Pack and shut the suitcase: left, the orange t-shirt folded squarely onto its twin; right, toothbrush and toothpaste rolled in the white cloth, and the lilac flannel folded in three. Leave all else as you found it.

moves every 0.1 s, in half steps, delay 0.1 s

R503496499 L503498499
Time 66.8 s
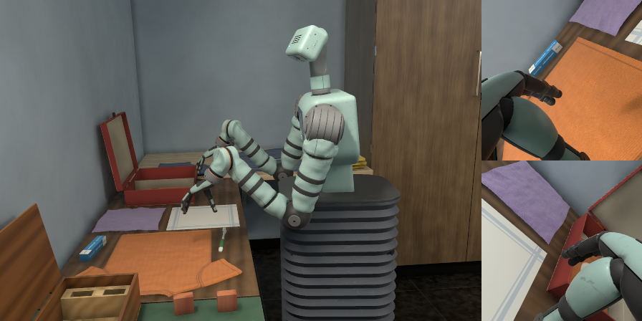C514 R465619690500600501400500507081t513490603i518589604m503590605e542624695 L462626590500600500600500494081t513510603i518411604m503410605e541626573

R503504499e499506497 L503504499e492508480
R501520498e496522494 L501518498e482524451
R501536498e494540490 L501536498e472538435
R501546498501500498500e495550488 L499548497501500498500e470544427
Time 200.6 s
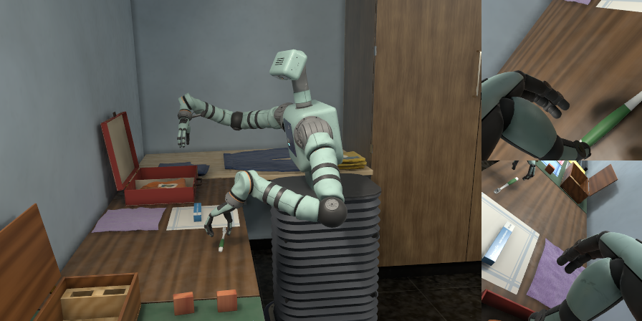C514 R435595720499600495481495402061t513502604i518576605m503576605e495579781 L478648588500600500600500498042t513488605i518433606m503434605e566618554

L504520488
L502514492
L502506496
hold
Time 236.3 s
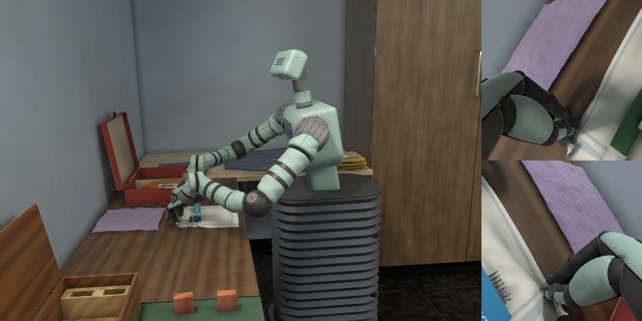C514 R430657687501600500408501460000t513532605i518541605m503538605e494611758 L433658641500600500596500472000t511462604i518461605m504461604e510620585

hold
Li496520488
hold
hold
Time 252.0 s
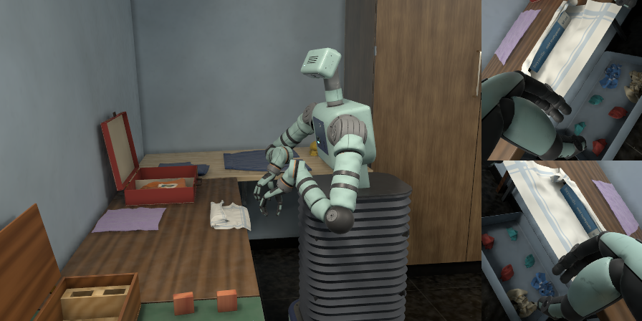C514 R525650687500600500408500461028t513519605i517560605m503559605e541619770 L529651644500600500597500477028t513481605i517440606m504440605e578632573

hold
hold
hold
hold
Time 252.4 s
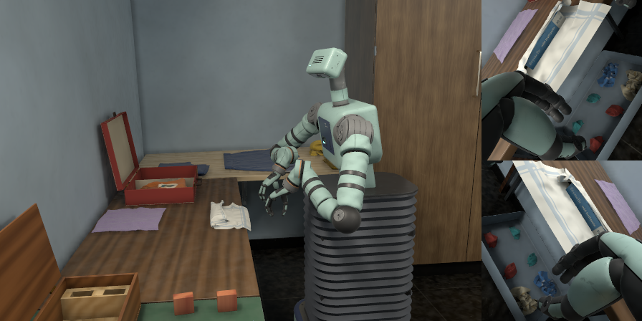C514 R526651687501600500408501461028t513519605i517560605m503559605e544619771 L531651644501600500597499477028t513481605i517440606m504440605e580632573

hold
hold
hold
hold
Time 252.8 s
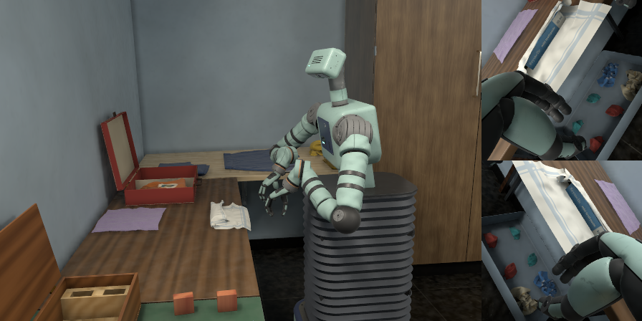C514 R526651687500600500408500461028t513519605i517560605m503559605e544619770 L531651644501600500597500477028t513481605i517440606m504440605e580632573

hold
hold
R503496499498500504500t500498500i500501500m500502500 L500496500500500504500t500502500i500498500m500498500
R501498498496500507500 L498496499501500507500
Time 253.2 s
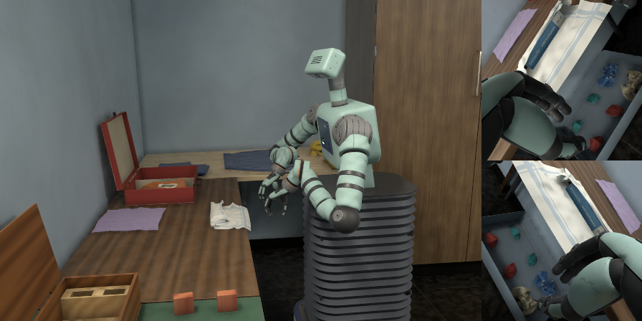C514 R526651687500600499408499461028t513519605i517560605m503560605e544619771 L530651644499600500597501477028t513481605i517440606m504440605e580632573

R498498499497502510500 L497498496502500510500m500499500
R496498498496502512500i500501500 L496498496503500513500
R495500497495502513500 L491498496504500515500
R492500498495502515500 L491500496505498516500
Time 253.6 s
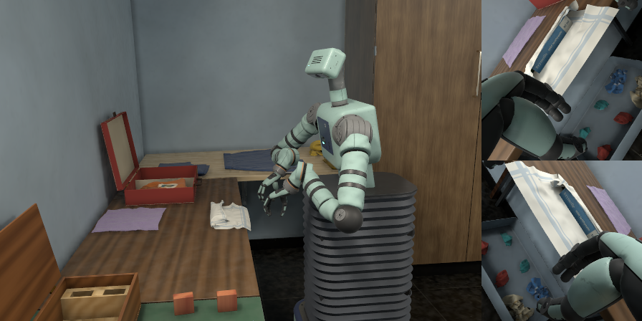C514 R524651687491600496408490463031t513517604i518561605m503561605e546620771 L528651643490600502597510477031t513483605i517438606m504439605e582630570

R492500498493500519500 L491502496504498518500
R493502496492502521500 L491500496504500520500
R495504497492502521500 L489500495504500522500
R492504498491502522500 L487502494506498523500
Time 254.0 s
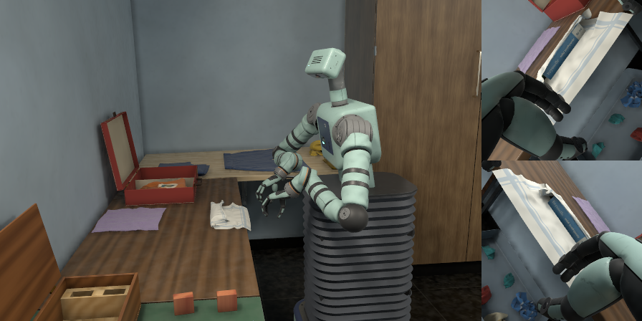C514 R522652686478597492409477465031t513517604i518561605m503561605e548621772 L526652642478597505595523478031t513483605i517438606m504439605e585628567

R489504499491502522500e504498506 L488504496505498525500
R489504499492504525500e503498504 L488504496505500525500
R487506498491504527500e508504502 L487506495505500525500
R487506498490502524500 L487506495506498528500
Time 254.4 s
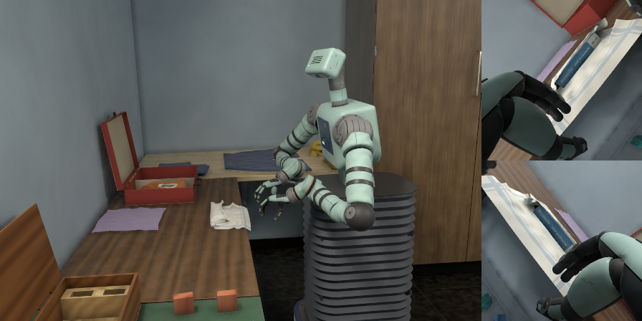C514 R519653685458590485416456469031t513517604i518561605m503561605e550622774 L522653641458590509588543481031t513483605i517438606m504439605e590626564

R489508499490502524500 L490506497506498528500
R491508500491502527500 L489506499504498527500e514504503
R493510501491502527500 L491508500504498527500e513506506
R492512503492502525500 L492510498504498527500e516510508
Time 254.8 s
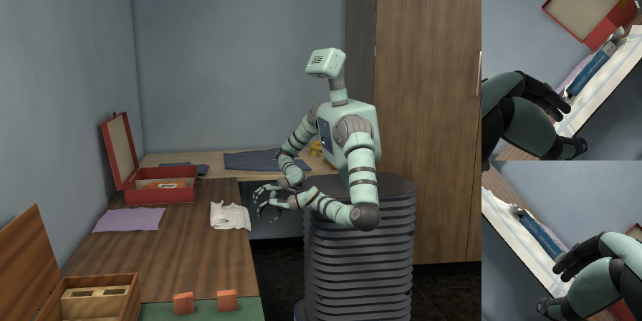C514 R516655685442579480426438474031t513517604i518561605m503561605e552624774 L518655641440579512578561484031t513483605i517438606m504439605e594627564

R490512502493502523500 L492512498505498525500e514512512
R491512500493502523500 L491512500505498525500e511512514
R491510500492502521500 L491510500504498524500
R488510501493502519500 L489510499503498521500
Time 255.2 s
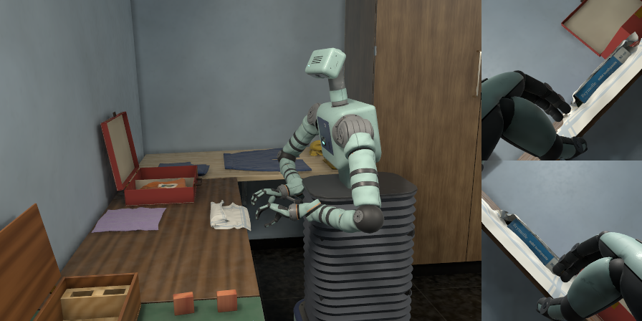C514 R513657684430568477436426478031t513517604i518561605m503561605e554625772 L516657640428568514566574487031t513483605i517438606m504439605e597629566

R486510502495502520500 L487510498504498518500
R485508499494502517500 L487508500504498518500
R482506500495502513500 L482506500504498515500
R479504501496502512500e491504487 L479504498503498513500
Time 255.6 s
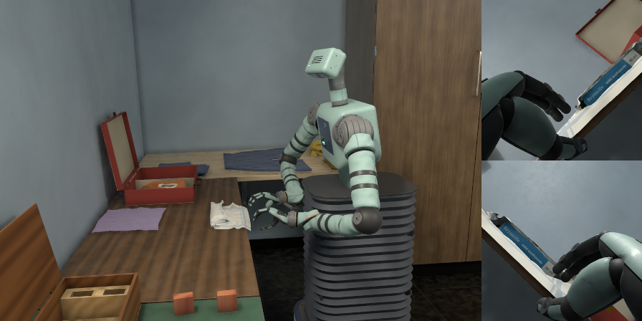C514 R510660684421556475446417483031t513517604i518561605m503561605e555628770 L513660640419556514555583490031t513483605i517438606m504439605e597632570

R480502499496502512500e489502486 L480502499501498512500
R483502498498502508500 L485502499500498509500
R489500499 L491500500
R498498499499500502500
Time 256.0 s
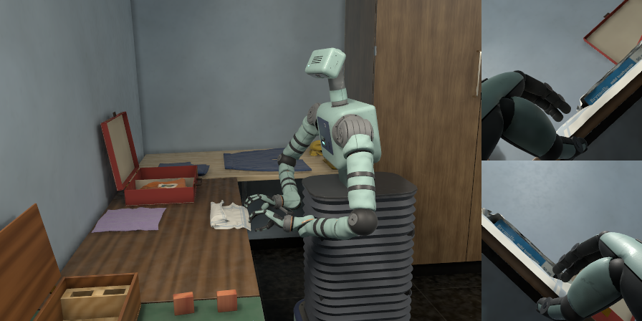C514 R505661684417550475452414485031t513517604i518561605m503561605e553629767 L508661640414550514549587492031t513483605i517438606m504439605e594634573

hold
hold
R497496501 L498496499
R493496501 L492496498
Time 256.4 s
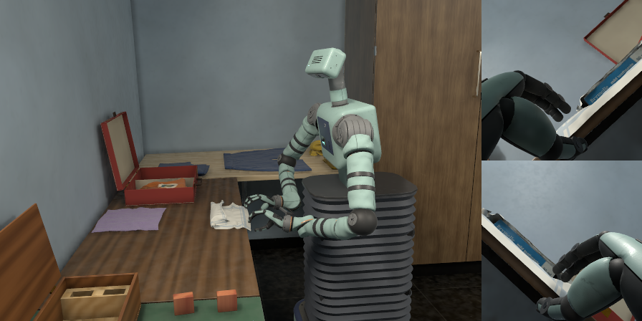C514 R505661684417550475452413486031t513517604i518561605m503561605e553629767 L508661640414550514549587492031t513483605i517438606m504439605e594634573

R487498500 L487496498
R485498499 L485496499
R485496499 L485496499
R485496499 L485496499
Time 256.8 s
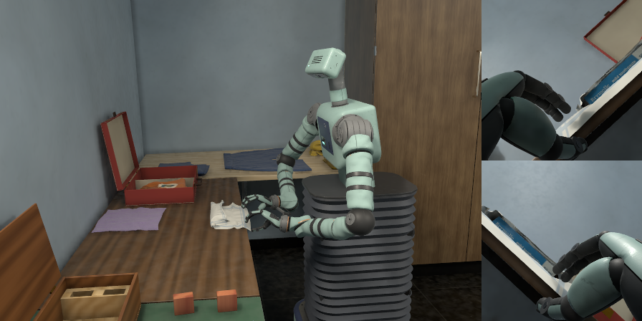C514 R501661684417550475453413486031t513517604i518561605m503561605e552628766 L504660640414550514549587492031t513483605i517438606m504439605e591634573

R487496500 L487496500500502500500
R491496500 L491496500
hold
hold
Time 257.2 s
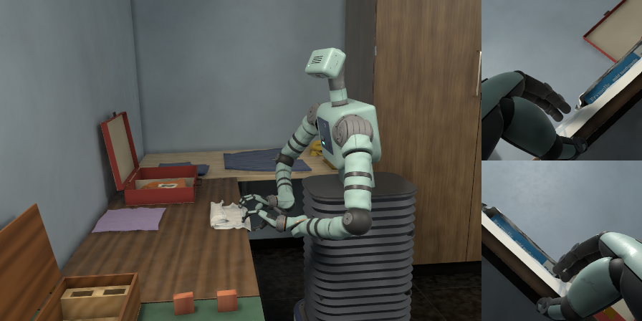C514 R499660684417550475452413485031t513517604i518561605m503561605e551627766 L502660639415550514549587492031t513483605i517438606m504439605e590633573

hold
R504496502501502498500t500505500i500495500m500495500 Lt500494500i500507500m500505500
R504494502 L503496504500498500500
R504492500t500505500i500495500m500495500 Lt500494500i500507500m500505500
R504494500t500505500i500495500m500495500 L504494502t500495500i500507500m500505500
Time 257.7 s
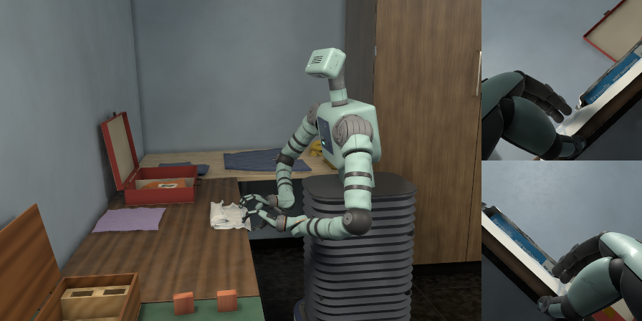C514 R499660684417551476452414485024t513521605i518557605m503557605e551628766 L502660640415550514549587492022t513478605i517444606m504443605e590634574

R504494500t500504500i500495500m500495500 L506494501t500495500i500507500m500505500
R506494501t500504500i500495500m500495500 Lt500495500i500507500m500505500
Rt500504500i500494500m500495500 L504494500t500495500i500507499m500505500
R504494500t500504500i500494500m500495500 L506494501t500495500i500507499m500505500
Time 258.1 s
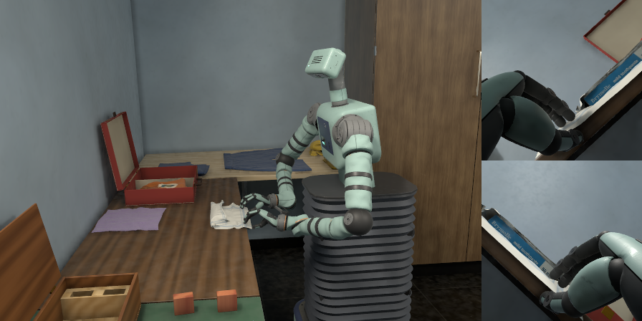C514 R500659684417551476452414486014t513526605i517552605m503552605e552628767 L503660640415550514549587492010t513473605i517452606m504449605e590634573

R504494500t500505500i500494500m500495500 L506494501t500495500m500505500
R504494502t500505500i500494500m500495500 L504494500t500494500i500504500m500505500
R504496502t500505500i500494500m500494500 Lt500494500i500505499m500505500
Rt500505500i500493499m500494500 Lt500494500m500505500
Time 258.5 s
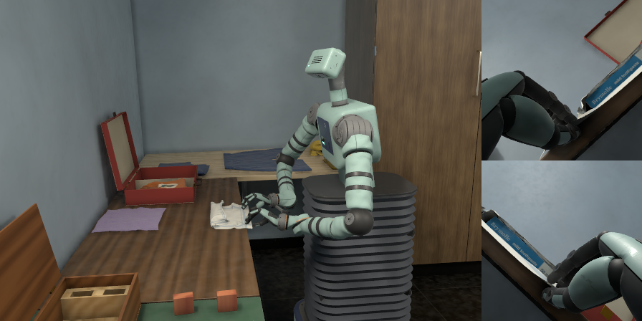C514 R501659684417551476452414486004t513530605i518546606m503547606e552628767 L503659640415550514549587492000t513468605i517457606m504454606e591634573

Rt500505500i500493498m500494499 Lt500492499i500505498m500506500
Rt499506500m500496499 Lt500492499m500506500
Rt500507499m501497498 Lt500490497i499507498m500502499
Rt501507498i499494498m501494498 Lt501482494i498512495m500505497
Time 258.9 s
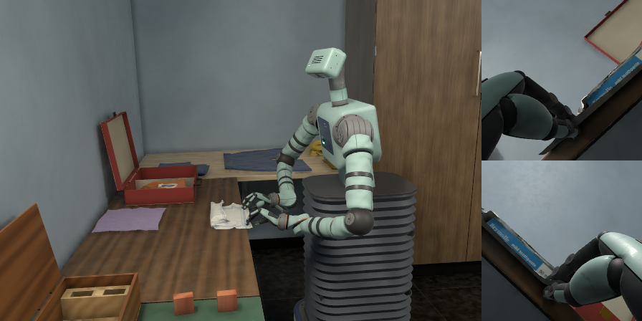C514 R501658684417550476452414486000t512532606i518543606m503545607e552627767 L504659640414550514549587492000t513466606i518457606m504459607e591634573

R500500500498500499500t502511496i499492497m501492497 Lt502477491i498516493m500507495
hold
hold
Lm502506497
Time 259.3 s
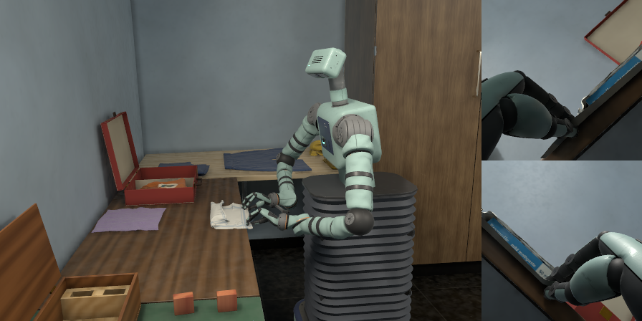C514 R501658684417550476452413486000t512533605i519542606m503544607e552628767 L504659640414550514549587492000t512465606i517457606m502460605e591634573

hold
hold
hold
L500496500
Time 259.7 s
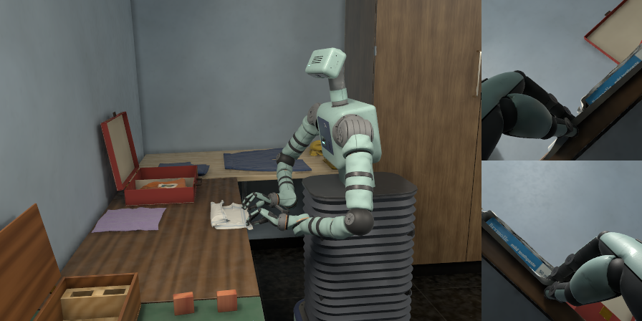C514 R501658684417550476452413486000t512533605i519542606m503544607e552628767 L503659640415550514549587492000t512465606i517457606m503460605e591634573

R500494500502498496500 L500488500499500497500
R500486500501498494500e485486508 L500480500498502495500
R498478499502498492500t501512496i498492497 L498476499499504493500
R496474498503496490500t502513496i498491497 L496474498498502490500
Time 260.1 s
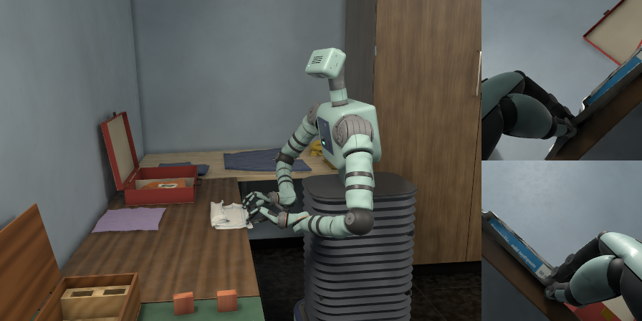C514 R501657684418552475450415485000t512533605i519542606m503542606e550626768 L503657640416552514551585491000t512465606i517457606m503460605e591633572

R496474500503496490500t502514495i498491496m500495497 L494472499498502490500
R494474499503498490500t502515495i498490496 L493472501498502490500
R489472499504498488500t502516494m501494497 L489472499497502487500e478486487
R485472499505498487500t502516494i498488495 L485474499496502485500
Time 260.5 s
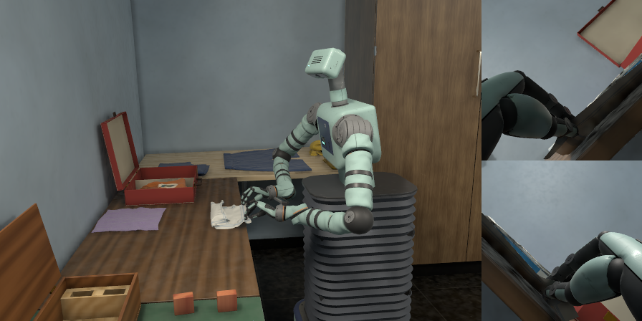C514 R499652684423559475444419482000t512534605i518542606m503541606e547622770 L502652640420559515558581489000t512465606i517457606m503460605e589631569

R482474500505498485500t503518493 L481474497497502483500
R482474500506498483500t503519493i500487495m500494497 L483474498497502483500
R483474498506496483500t504520492i502486494m500493496 L482474500496502482500
R483474498506496483500 L482474500496504482500
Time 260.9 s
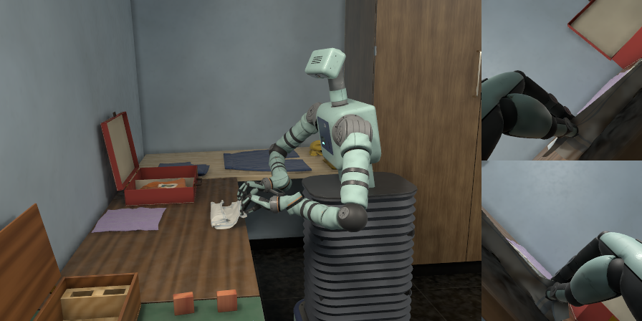C514 R495647683433570476434429477000t511534605i516542605m504541606e542615773 L497646639430570514568572486000t512465606i517457606m503460605e581626566

R480476499505496480500e470464503 L480476499496504480500
R480476499506496479500e468460502 L480478499495504479500
R479476498508496479500e470460501 L480478499496504478500
R479480498508496479500e470460496 L479478498496504478500
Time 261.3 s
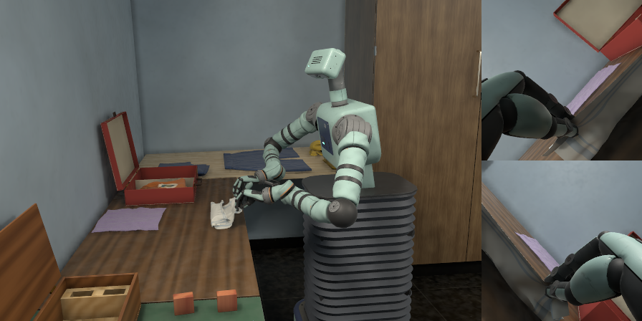C514 R491643683443579478426439472000t512535605i519541605m504540605e537609773 L494643639440579514577561482000t512465606i517457606m503460605e574622564

R478482500509498478500e470458496 L478482500494504477500
R479484498509498478500e470456494 L478484500494502477500
R479484498509496478500e471454492 L478486500495502475500
R477484497509496478500 L478486500493504474500
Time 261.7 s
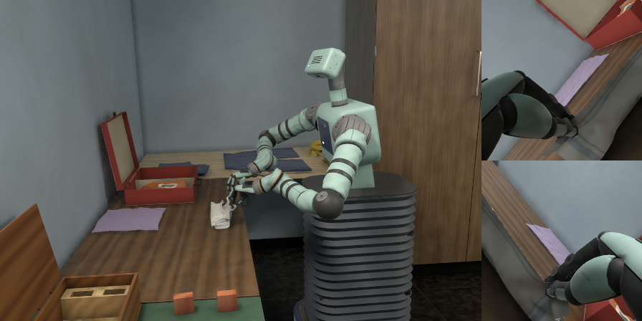C514 R486640683458589483418454467000t512535605i519541605m504540605e530600772 L489640639455589511586546478000t512465606i517457606m503460605e563614562

R476486499510496476500 L476486499492504476500
R476488499510496476500 L476488499494504477500
R477488497509496478500 L476490499495504475500
R477490497509496478500 L476492499493502474500
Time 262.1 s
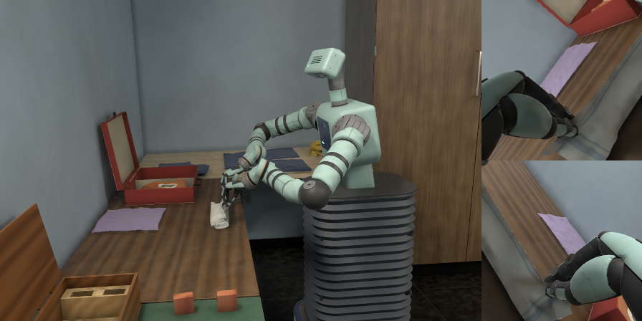C514 R481638682475596489412472461000t512535605i519541605m504540605e524591770 L483638639473596508592528473000t512465606i517457606m503460605e553606563

R476494499511498479500 L476494499492502476500
R476496499511498479500 L478496500493504479500
R477498497509498478500 L478498500493502479500
R478500495509498478500 L476502499493502479500
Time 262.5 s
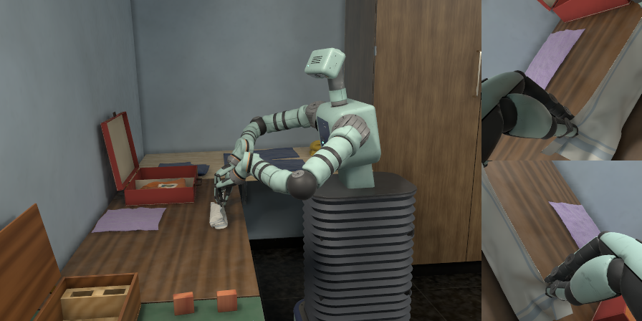C514 R476638682492600496410491458000t512536605i519541605m504540605e520583765 L478637638491600503595509470000t512465606i517457606m503460605e544599567

R479502498510498480500 L478504500493502479500
R479504498509496482500 L479504498493502479500
R479506498509498482500 L479504501494502481500
R481508497509498482500 L481506502494502481500
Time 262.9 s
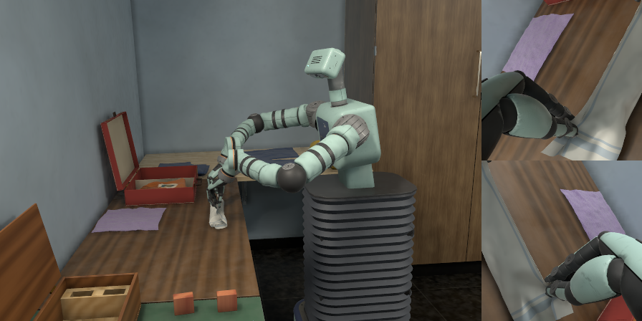C514 R470639682510599504411511456000t512536605i519541605m504540605e516579757 L473639638510599497594489468000t512465606i517457606m503460605e536594574

R483508498508498484500 L482508500494502481500
R483508498507498486500 L483510498495502484500
R485512499507498486500 L485514499494502486500
R487516498506498487500 L487516500493502487500
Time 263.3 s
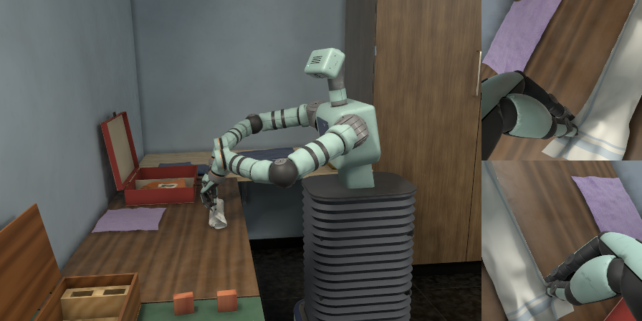C514 R466642681521597510413523456000t512536604i519542605m504540605e514579751 L469641638523597493592476468000t512465606i517457606m503460605e532593579

R487518498508498488500 L487516500495502488500
R487516498507498490500 L487516500496502489500
R487516500504500491500 L487516500496500489500
R488516501504500493500 L488514501496500491500
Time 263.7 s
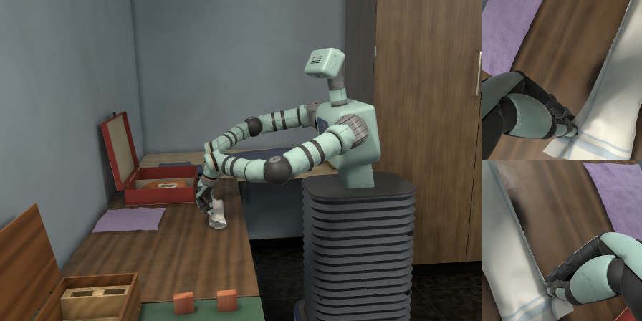C514 R463646681531594516417534456000t512536604i519542605m504540605e513581743 L466646638532594488588466467000t512465606i517457606m503460605e528593586

R491514500504500493500 L489514499496500494500
R493510501503500495500 L492512498498500495500
R496504500
L502498501498500499500
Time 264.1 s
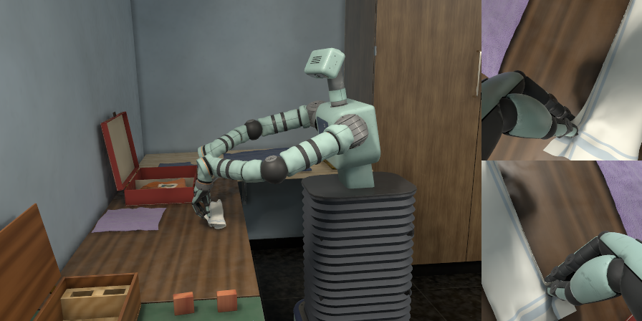C514 R460650681536591518419541457000t512536604i519542605m504540605e513583737 L463650637538591487586459468000t512465606i517457606m503460605e526593592

hold
hold
hold
hold
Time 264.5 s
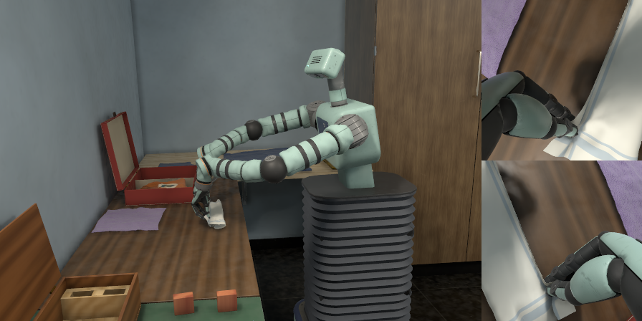C514 R460650681536591518419540457000t512536604i519542605m504540605e513584737 L463650638539591486585459468000t512465606i517457606m503460605e526593592

R500496500502500501500t502515494i497489495m500496497 L499498497501500503500t503481493i499513494m501504497
R497494501501500503500t501504497i498498498m500503499 L497498496502500505500t502493497i500504498m500497499
R496496503500500504500t501492500i500509500m500512500 L495498497502500505500t501506499i500491500m500488500
R495498502497500505500t502488500i502511500m500514500 L492498498502500505500t499511499i498487501m500486501
R495500502496500507500t502487501i501512500m500513500 L489500499503500508500t500514499i499488499m500487500
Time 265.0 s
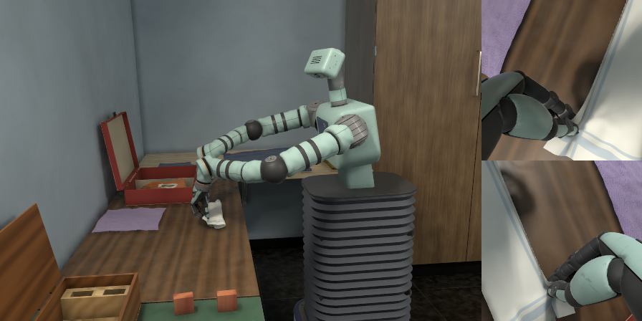C514 R459650681534592519418539457000t511535604i517544605m503544605e513583736 L462650637536592487587462468000t513464605i519456606m504456605e526594592

R495502502495500511500t501492500m500506500 L491502500504500511500t500509500m500494500
R497504501494500513500t500497500i500503500e500502513 L494504499504500513500t500504500i499499499m500499500
R499506502494500513500m500499500 L496504500504500513500m500501500
R501508503495500511500i500499500 L498508499504500511500
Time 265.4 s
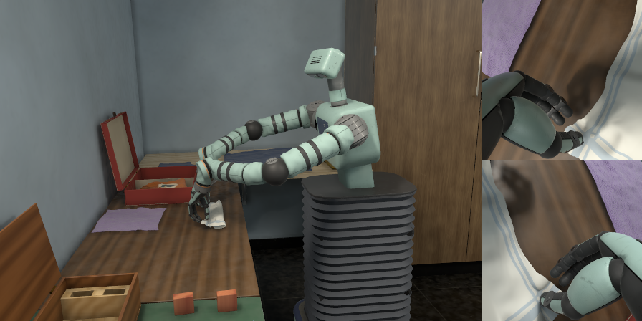C514 R457651681528595515416532456019t513524604i518555605m503555605e513584739 L459651637529595489589469467019t513476604i518445605m504445605e527595590

R502508501496500509500 L500510500504500511500
R504510502496500509500 L502510501504500511500
R505510503496500507500 L506510501503500508500
R506508501 L506506501
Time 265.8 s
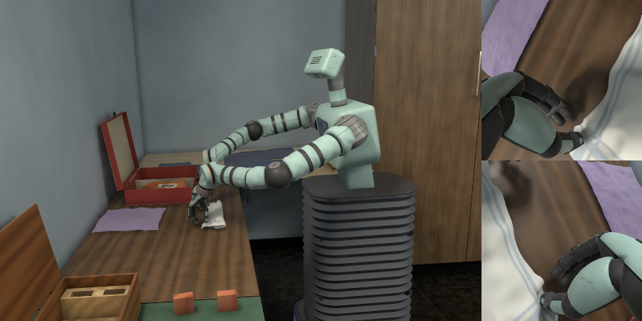C514 R457654681520597511414523455018t513524604i518554605m503554605e514586743 L458654637520598492592478466018t513476604i517446605m504446605e530599587

R504506502499500502500 L504504500501500503500
R499500502497500505500 L498500499503500504500
R493494501496500507500 L492494498504500506500
R488482501496500509500 L489482499504500511500
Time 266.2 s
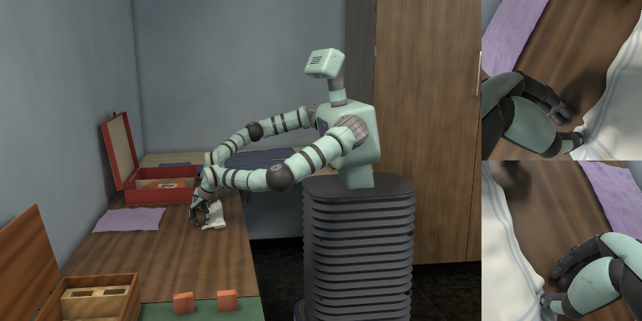C514 R457655681517598510413519454018t513524604i518554605m503554605e514587744 L458656637517598494592481466018t513476604i517446605m504446605e530599587

R488470501494500513500 L489470499504500513500
R493458501493500514500 L494458499504500513500
R497452501493500514500 L500452500505500516500
R502452501491500513500 L508452502505500516500e509486473
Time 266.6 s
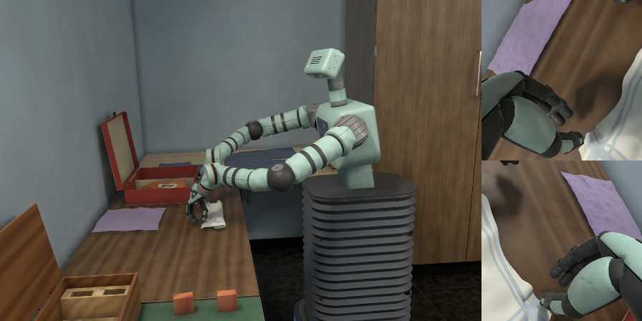C514 R454649681507600505412509453018t513524604i518554605m503554605e514584749 L455649637508600497593492465018t513476604i517446605m504446605e532598582

R506458501492500512500 L513458500504500513500
R506474501496500507500 L512474499
hold
L502498501
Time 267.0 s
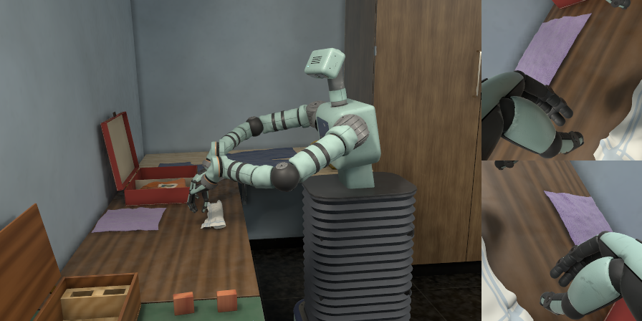C514 R454642681500600501412500453018t513524604i518554605m503554605e515582752 L457642637500600500594500465018t513476604i517446605m504446605e533596578

hold
Rt500497500i500504500m500504500 Lt500503500i500497500m500497500
R505494498500502500500t500491500i500509500m500510500 L504494497t500507500i500492500m500492500
R507492495500504500500t500486500i500514500m500515500 L505492494
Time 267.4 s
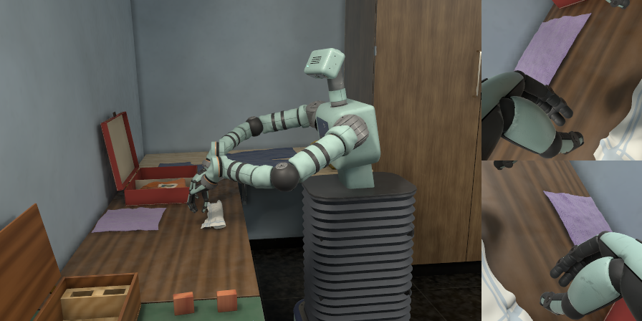C514 R454642680501600501411501454021t513523604i518556605m503556605e515582752 L456642637500600500594500465020t513477605i517445605m504444605e533596578

R509494491500504500500t500482500i500517500m500517500 L507492490m500495500
R511494492500506500500t500481500i500518500m500518500 L506490487500498500500
R512492490499508502500t500483500i500514500m500517500 L507490486
R513492487499510502500t500488500i500510500 L508488484
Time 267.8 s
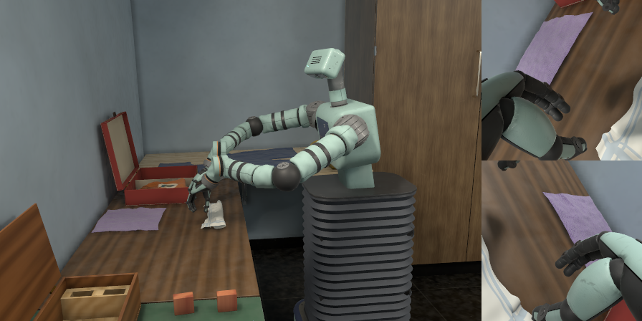C514 R455641679501600500410501457055t513506605i518573606m503573605e514581752 L457641635500600500594500466032t513483604i517438605m504438605e534595577

R516494486500510500500i500507500 L508488484
R517494484500510500500 L509488482500498500500
R518494482500512500500 L511486479
R518496482500512500500 L511486479500498500500
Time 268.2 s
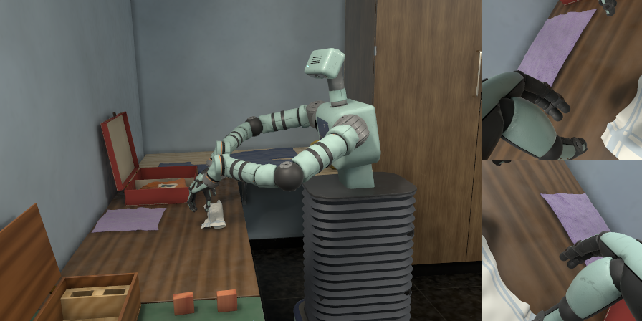C514 R458640675500600500407500464078t513494604i518585605m503585605e514581750 L459639631500600500594500467032t513483604i517438605m504438605e536594573

R520496483500512500500 L510488476
R521496481500514500500 L512490477500498500500
R522498479500514500500 L513490478
R522500478502512501500 L513490478500498500500
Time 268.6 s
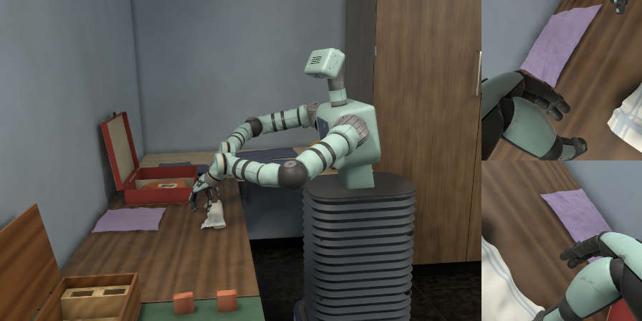C514 R462640671500600500403500475079t513494605i518585606m503585605e513582745 L461637625500600500595500468032t513483604i517438605m504438605e540592568

R522502479502512501500 L512490477500496500500
R521502481500512500500 L512492477
R520502483500512500500e497498474 L513492479
R517504484500512500500 L513492479500498500500
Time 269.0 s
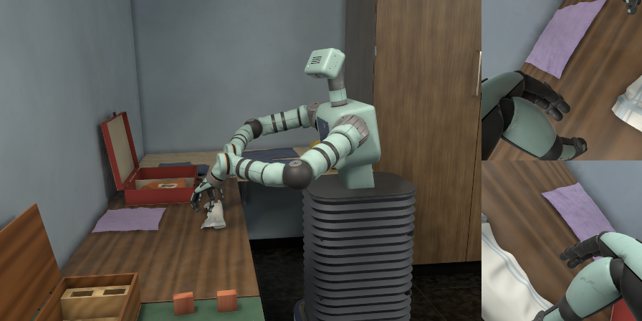C514 R466641666499600500401499484079t513494605i518585606m503585605e513582740 L463636619500600500595500470032t513483604i517438605m504438605e543591564

R514504489500510500500 L513492484
R511504492501508498500 L512494486
R507508495501506498500 L509494487
R506512496500504500500 L508494488500498500500
